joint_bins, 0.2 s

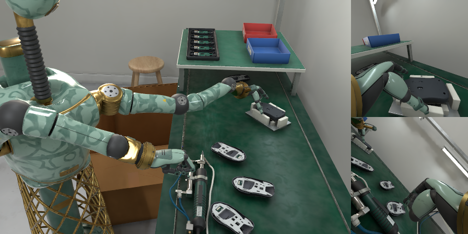R joints 134 -14 48 83 23 9 -49, 433 193 138, 27 36 -89, 54 71 45, 0, tips 18 37 68, 14 40 105, 5 37 62. L joints 65 54 -106 37 140 -40 35, 281 753 65, 54 37 -76, 41 -90 -15, 61, tips 14 10 103, 12 -89 104, 6 -38 57. Torso joints 528. Camera 851 -206 693, -63 55 -55, 65 76 1

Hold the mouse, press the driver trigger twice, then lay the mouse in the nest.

128 128 128 128 128 128 128 0 128 128 128 128 128 128 128 128 128 129 128 127 129 128 127 128 191 128 128 128 129 129 128 128 128 130 128
